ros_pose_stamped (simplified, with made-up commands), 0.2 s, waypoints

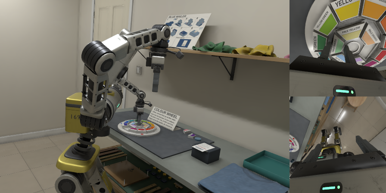R 283 -189 450, 0 0 -100, 0 -100 0, 110. L 194 576 47, 0 0 -100, 21 -98 0, 41. Base. Camera 272 -1117 598, -3 98 -20, 99 5 9
right_pose: {position: {x: 0.2834, y: -0.1894, z: 0.4500}, orientation: {x: -1.000, y: 0.000, z: 0.000, w: 0.001}}
right_gripper: {position: 0.1100}
left_pose: {position: {x: 0.1938, y: 0.5762, z: 0.0467}, orientation: {x: 0.994, y: 0.105, z: -0.002, w: 0.002}}
left_gripper: {position: 0.0406}
base: {forward: 0.0000, left: 0.0000, turn_left: 0.000}

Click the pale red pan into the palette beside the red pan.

right_pose: {position: {x: 0.2834, y: -0.1893, z: 0.4500}, orientation: {x: -1.000, y: 0.000, z: 0.000, w: 0.001}}
left_pose: {position: {x: 0.1938, y: 0.5762, z: 0.0676}, orientation: {x: 0.994, y: 0.105, z: -0.002, w: 0.001}}
